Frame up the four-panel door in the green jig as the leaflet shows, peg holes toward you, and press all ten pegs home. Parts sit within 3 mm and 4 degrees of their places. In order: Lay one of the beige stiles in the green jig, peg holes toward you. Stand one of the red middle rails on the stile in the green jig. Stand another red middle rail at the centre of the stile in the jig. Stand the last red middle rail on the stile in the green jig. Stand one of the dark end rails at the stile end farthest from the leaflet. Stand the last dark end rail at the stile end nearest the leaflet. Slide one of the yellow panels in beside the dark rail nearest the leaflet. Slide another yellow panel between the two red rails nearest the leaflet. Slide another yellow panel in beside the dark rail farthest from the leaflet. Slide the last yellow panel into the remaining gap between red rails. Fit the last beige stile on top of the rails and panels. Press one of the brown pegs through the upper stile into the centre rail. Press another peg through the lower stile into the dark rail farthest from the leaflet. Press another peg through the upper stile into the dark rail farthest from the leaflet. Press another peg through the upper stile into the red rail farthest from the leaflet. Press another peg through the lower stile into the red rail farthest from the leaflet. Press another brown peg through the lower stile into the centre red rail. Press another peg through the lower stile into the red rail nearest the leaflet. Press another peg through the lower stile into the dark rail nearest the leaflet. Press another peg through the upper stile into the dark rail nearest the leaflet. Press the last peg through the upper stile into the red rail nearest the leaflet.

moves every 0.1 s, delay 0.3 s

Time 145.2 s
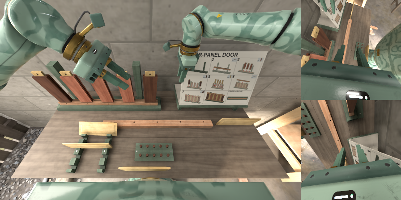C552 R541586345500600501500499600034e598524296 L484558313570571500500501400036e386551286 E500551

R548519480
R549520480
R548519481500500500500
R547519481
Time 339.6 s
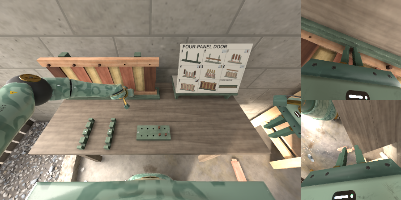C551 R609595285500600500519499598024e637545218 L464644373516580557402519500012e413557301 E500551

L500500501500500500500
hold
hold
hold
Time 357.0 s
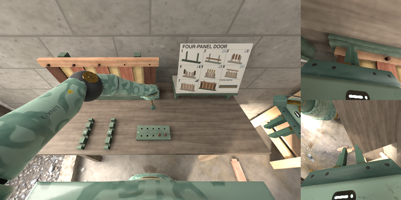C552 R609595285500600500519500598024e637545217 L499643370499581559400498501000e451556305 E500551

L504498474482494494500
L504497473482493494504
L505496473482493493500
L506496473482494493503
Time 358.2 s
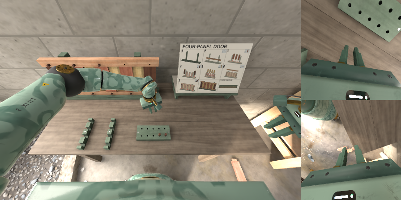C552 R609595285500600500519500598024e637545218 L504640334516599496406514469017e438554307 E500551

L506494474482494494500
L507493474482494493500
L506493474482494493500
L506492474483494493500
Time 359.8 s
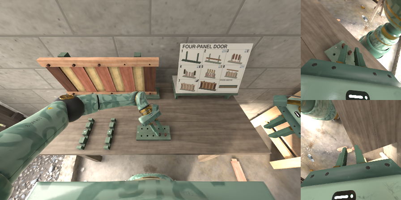C552 R609595285500600500519500598024e637545218 L513640301552559438424500436022e430576298 E500551

L500513498
L500512499
L500508499
L500503499
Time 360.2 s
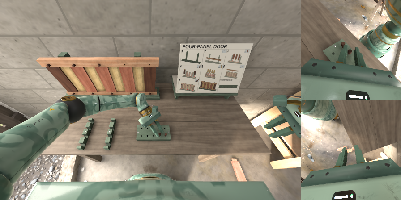C552 R609595285500600500519500598024e637545218 L513643300552559438423501436022e430577298 E500551

hold
L500500500500500500478
hold
hold
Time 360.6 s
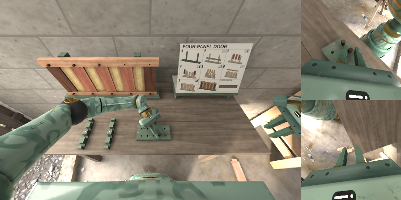C552 R609595285500600500519500598024e637545218 L513646300552559438423501436022e432579297 E500551

hold
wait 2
L500489500
L499478501501500500500
L498472506505501501500
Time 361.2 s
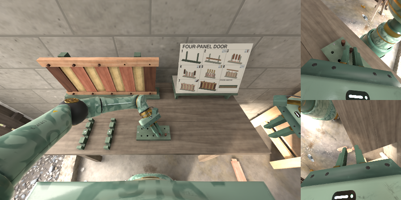C552 R609595285500600500519500598024e637545218 L513646300552559438423500436011e432579297 E500551

L496473512509502502500
L495476517513504503500
L494480521516505504500
L494481522517505505500
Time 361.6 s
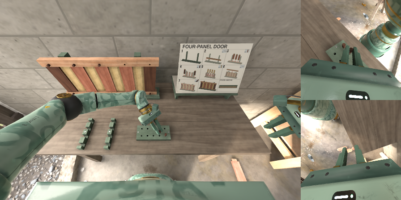C552 R609595285500600500519500598024e637545218 L512635303550564442423504437012e427572300 E500551

L494481523518504505500
L494481523518504505500
L494481524518505505500
L494481524518505504500
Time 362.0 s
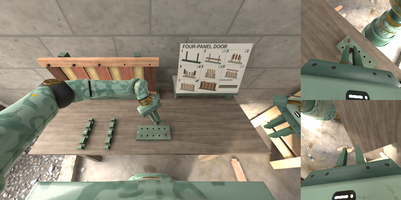C552 R609595285500600500519500598024e637545218 L510628311543578455419512443012e426563303 E500551

L494480523518504504500
L494480523518504505500
L494480524518504505500
L494479524518505505500
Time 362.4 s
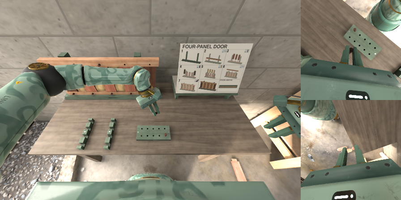C552 R609595285500600500519500598024e637545218 L507620321536590475414521453012e425551306 E500551

L494479524517505505500
L494479524517504505500
L494478524518504504500
L495477523518505504500
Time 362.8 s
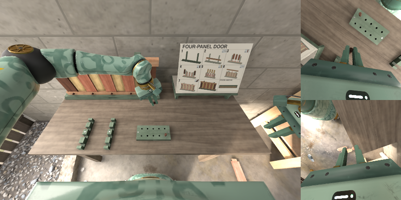C552 R609595285500600500519500598024e637545218 L505611332528596497410525466012e425540306 E500551

L495478523518504505500
L495478524518504505500
L495477524518504504500
L495476524518505505500
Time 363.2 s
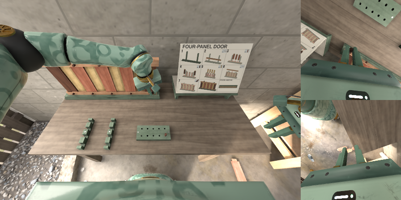C552 R609595285500600500519500598024e637545218 L503601342522595521406527479012e425530306 E500551

L494476524518505505500
L495478526517504504500
L496481529515503504500
L497489529510502503500
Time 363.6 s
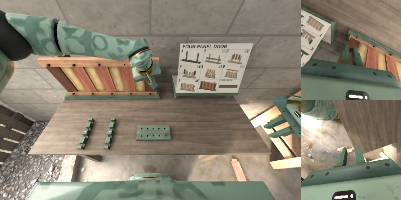C552 R609595285500600500519500598024e637545218 L501591352518588543403524492012e426522304 E500551

L499497525505501501500
L499500515
hold
hold
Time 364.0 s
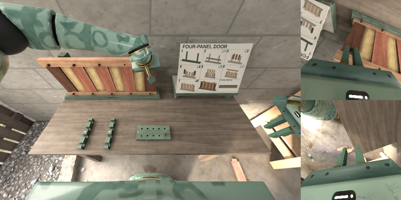C552 R609595285500600500519500598024e637545218 L499585364516580558402520500012e427518304 E500551

hold
L500500500
L500499502
L500498504
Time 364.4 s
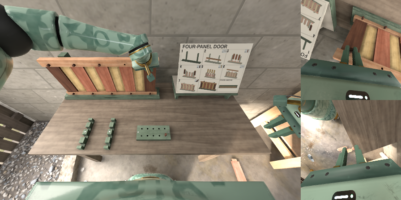C552 R609595285500600500519500598024e637545218 L499585367516579559402520500012e428520304 E500551

L500498505
L500499505
L500499505
L500499505
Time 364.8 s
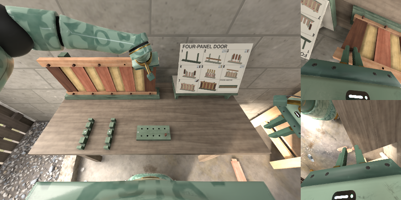C552 R609595285500600500519500598024e637545218 L499585368516579559402520500012e429520304 E500551

L500500505
L500500506
L500500506
L500499505
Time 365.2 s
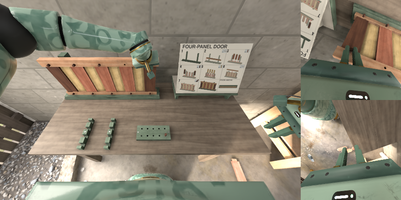C552 R609595285500600500519500598024e637545218 L499585370516579559402520500012e429520304 E500551

L500500506
L500500508
hold
L500500503
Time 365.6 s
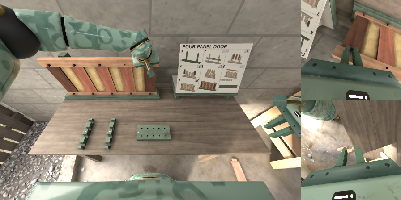C551 R609595285500600501519499598024e637546218 L499585373516580558402520500012e430521305 E500551

hold
hold
L500500500500500500500
hold
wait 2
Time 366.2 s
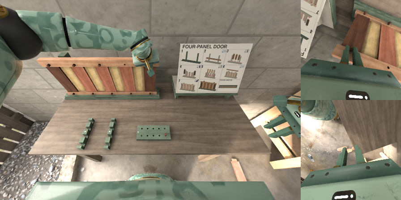C551 R609595285500600501519499598024e637546218 L499585374516580558402520500012e431522305 E500551

L500500501500500500510
L500500501500500500508
L500500500
hold
hold
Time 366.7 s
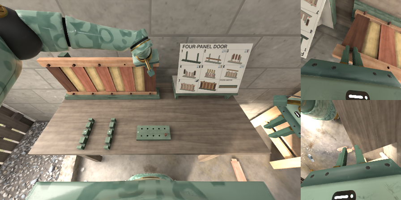C551 R609595285500600500519500598024e637545218 L499585374516580558402520500020e431522305 E500551

L500500496
L500500492
L500500489
L500499488501500500500
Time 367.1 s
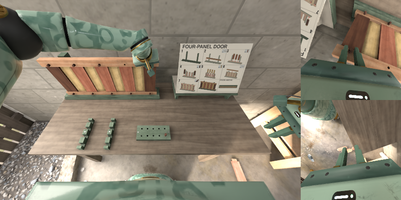C552 R609595285500600500519500598024e637545218 L499585374516580558402520500020e431522305 E500551

L500500492
L500500497
hold
L500499500500500500481
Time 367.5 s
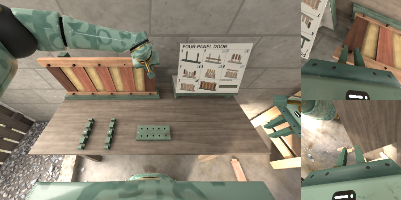C552 R609595285500600500519500598024e637545218 L499585370516579559402520500020e430520305 E500551

hold
hold
L500500499
L500500500
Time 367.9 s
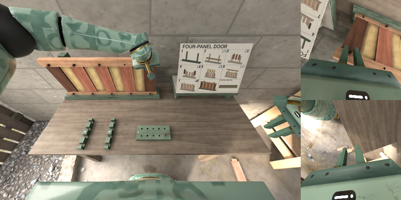C552 R609595285500600500519500598024e637545218 L499585369516579559402520500002e429520304 E500551

L500500503
L500500506
L500499508
L499499512500500500500
L498500515
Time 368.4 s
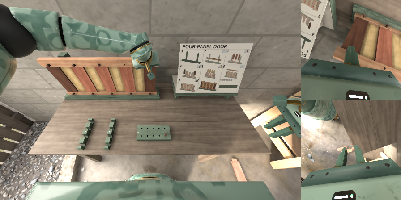C552 R609595285500600500519500598024e637545218 L499585370516579559402520500000e430520305 E500551

L498500516
L498500512
hold
hold
